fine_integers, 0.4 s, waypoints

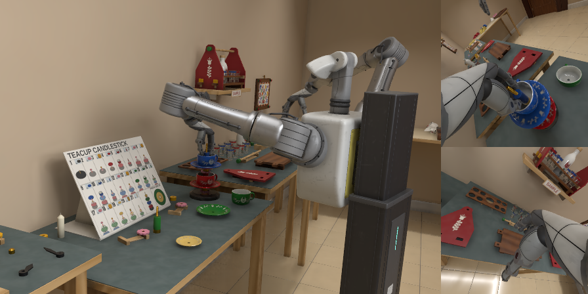R 502 -487 331, 0 0 -100, 100 0 0, 104, tips 9 -10 133, 25 112 135, 7 113 135, -11 113 131. L 652 -21 193, 0 0 -100, 5 100 0, 16, tips 16 -37 133, 26 -74 136, 6 -63 134, -11 -46 60. Base. Camera -585 1363 570, 63 -76 -19, -76 -65 5
50232,-48748,33056,-22202,-22184,-17,10370,876,-996,13308,2490,11226,13492,654,11270,13534,-1139,11310,13134,65183,-2131,19262,-759,-31380,59,1571,1640,-3683,13299,2603,-7443,13629,624,-6305,13401,-1097,-4622,6009,0,0,0

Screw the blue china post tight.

50243,-48716,33064,-22198,-22180,-16,10370,876,-993,13308,2491,11221,13493,655,11266,13535,-1140,11305,13136,65165,-1968,19102,-786,-31350,2,2681,1531,-3035,13357,2559,-7776,13524,622,-7230,13414,-1097,-4522,6359,0,9,3
